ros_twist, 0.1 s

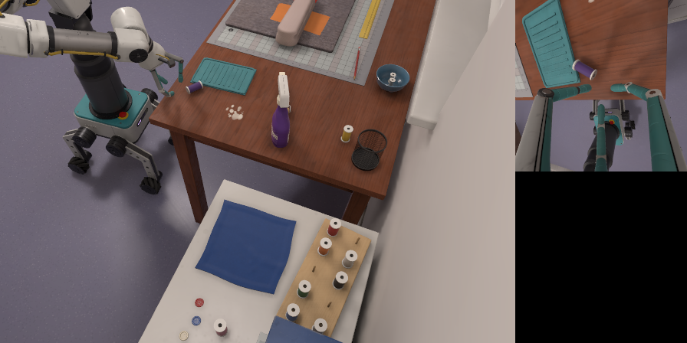R 482 -197 28, 12 29 -95, -67 -68 -29, 45, tips 0 -29 200, 25 15 199, -25 15 199. Base. Camera 1026 -1025 971, -16 52 -84, 95 30 1

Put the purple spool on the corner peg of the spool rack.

twist: {linear: {x: 0.069, y: 0.047, z: 0.061}, angular: {x: 0.44, y: -0.56, z: 0.08}}
gripper: {position: 0.044}
thumb: {thumb_x: 0.000, thumb_y: 0.000, thumb_z: 0.000}
index: {index_x: 0.000, index_y: 0.000, index_z: 0.000}
middle: {middle_x: 0.000, middle_y: 0.000, middle_z: 0.000}
cmd_vel: {linear: {x: 0.000, y: 0.000}, angular: {z: 0.00}}
